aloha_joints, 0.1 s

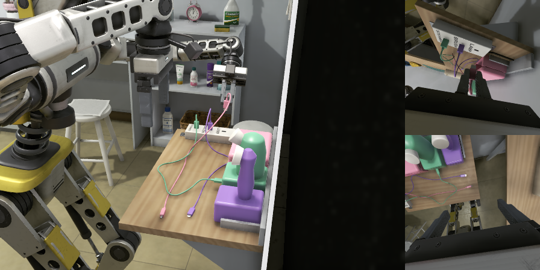R joints 134 45 -105 108 -56 97 -118, 365 -174 1106, 0 0 -100, 0 -100 0, 110. L joints 48 63 -37 80 -61 91 -73, 456 311 940, 2 -76 -65, 100 7 -6, 15. Torso joints 362. Base. Camera 590 -914 1438, -15 88 -45, 98 18 2
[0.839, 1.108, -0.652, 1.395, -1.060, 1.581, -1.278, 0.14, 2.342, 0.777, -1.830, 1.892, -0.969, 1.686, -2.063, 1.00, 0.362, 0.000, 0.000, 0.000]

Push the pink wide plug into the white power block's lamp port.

[0.831, 1.067, -0.715, 1.357, -1.077, 1.557, -1.421, 0.00, 2.344, 0.777, -1.828, 1.889, -0.966, 1.690, -2.064, 1.00, 0.361, 0.000, 0.000, 0.000]
